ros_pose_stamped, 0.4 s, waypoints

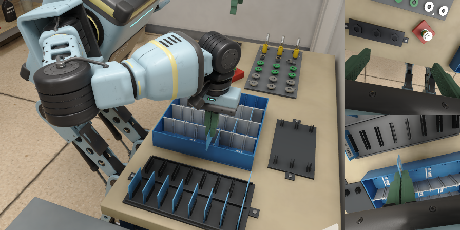R 481 -294 120, 0 0 -100, -100 1 0, 1. L 419 260 245, -1 0 -100, 0 -100 0, 110. Base. Camera 605 -908 631, -27 75 -60, 94 34 0
right_pose: {position: {x: 0.4811, y: -0.2943, z: 0.1202}, orientation: {x: 0.705, y: -0.709, z: 0.001, w: 0.002}}
right_gripper: {position: 0.0007}
left_pose: {position: {x: 0.4193, y: 0.2604, z: 0.2453}, orientation: {x: -1.000, y: -0.001, z: 0.003, w: 0.001}}
left_gripper: {position: 0.1100}
base: {forward: 0.0000, left: 0.0000, turn_left: 0.000}

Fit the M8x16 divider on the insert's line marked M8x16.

right_pose: {position: {x: 0.4217, y: -0.2409, z: 0.1063}, orientation: {x: 0.705, y: -0.709, z: -0.003, w: 0.001}}
right_gripper: {position: 0.0000}
left_pose: {position: {x: 0.4195, y: 0.2604, z: 0.2451}, orientation: {x: -1.000, y: -0.001, z: 0.003, w: 0.001}}
base: {forward: 0.0001, left: 0.0000, turn_left: 0.000}
